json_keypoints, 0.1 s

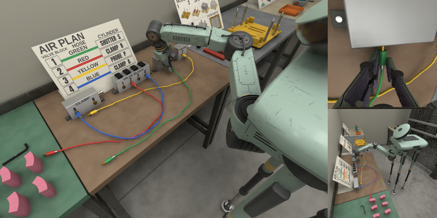R 775 -187 39, -1 -37 -93, 2 -93 37, 13. Base. Camera 167 397 608, 51 -44 -74, -68 -74 -2
{"arm": {"points": [775.6, -143.0, 150.8, 774.3, -171.6, 33.1, 775.0, -202.4, 45.2]}, "base": [0.0, 0.0, 0.000]}

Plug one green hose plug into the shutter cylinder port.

{"arm": {"points": [784.2, -142.6, 151.9, 784.5, -177.2, 36.6, 784.9, -196.0, 44.0]}, "base": [0.2, 0.0, 0.000]}
